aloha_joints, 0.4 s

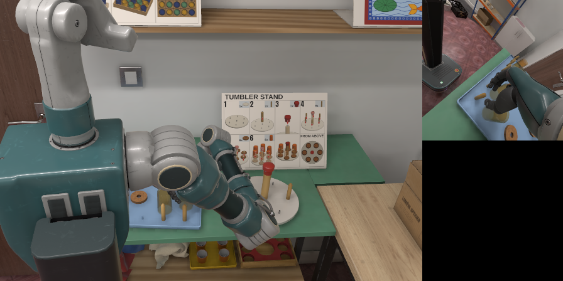R joints 7 38 -4 99 76 -100 -82, 395 -239 1005, -1 -1 -100, -14 99 -1, 28, tips 15 26 124, 23 68 125, 7 68 126, -10 40 66, -21 39 59. Torso joints 918. Base. Camera -535 -111 1867, 81 -18 -56, -19 -98 4
[0.117, 0.656, -0.063, 1.733, 1.322, -1.740, -1.433, 0.29, 0.015, 0.026, 0.124, 0.023, 0.068, 0.125, 0.007, 0.068, 0.126, -0.010, 0.040, 0.066, -0.021, 0.039, 0.059, 0.918, 0.000, 0.000, 0.000]

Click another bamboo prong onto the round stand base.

[0.115, 0.652, -0.074, 1.732, 1.323, -1.743, -1.446, 0.29, 0.015, 0.026, 0.124, 0.023, 0.068, 0.125, 0.007, 0.068, 0.126, -0.010, 0.040, 0.066, -0.021, 0.039, 0.059, 0.918, 0.000, 0.000, 0.000]
